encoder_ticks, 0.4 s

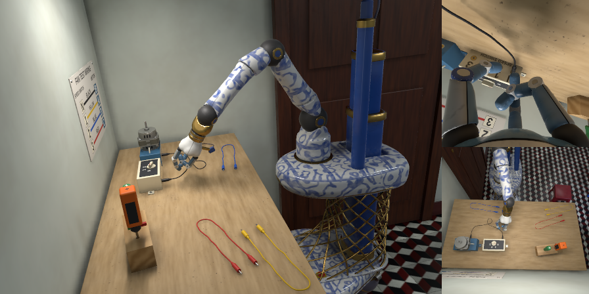R joints -11 25 3 105 -42 27 -28, 627 61 71, 52 -17 -84, 27 96 -3, 21, tips 0 -34 142, -18 -10 95, 0 -1 140. Torso joints 413. Base. Camera 600 1304 664, -11 -92 -39, -98 16 -10
1924,2336,2081,3239,1573,2356,1734,21,0,-34,142,-18,-10,95,0,-1,140,413,0,0,2048

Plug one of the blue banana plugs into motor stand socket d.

1971,2278,2090,3278,1756,2342,1895,21,0,-33,141,-18,-10,96,1,0,140,413,0,0,2048
